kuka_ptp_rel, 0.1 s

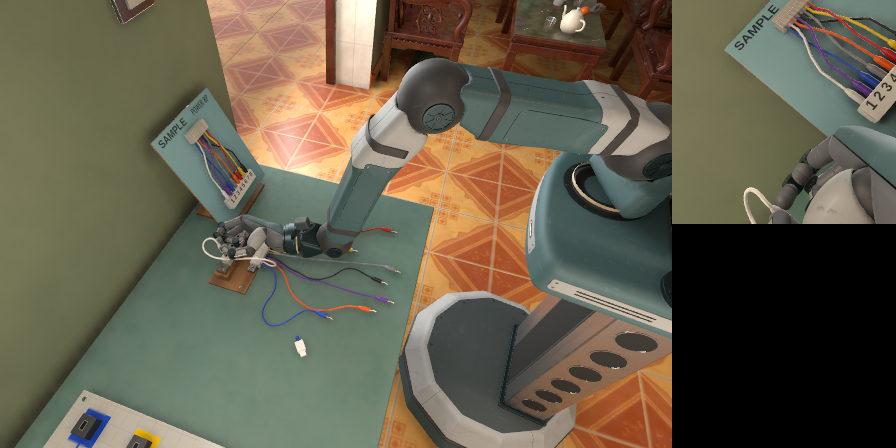R joints -24 72 92 -71 93, 686 318 76, 48 88 -1, 87 -48 -7, 0, tips 17 36 106, 20 54 108, 6 46 62. Torso joints 629. Base. Camera 291 617 704, 26 -57 -78, -91 -42 1

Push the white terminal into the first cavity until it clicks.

PTP_REL {A1 -0.03, A2 0.14, A3 -0.03, A4 -0.12, A5 0.00}
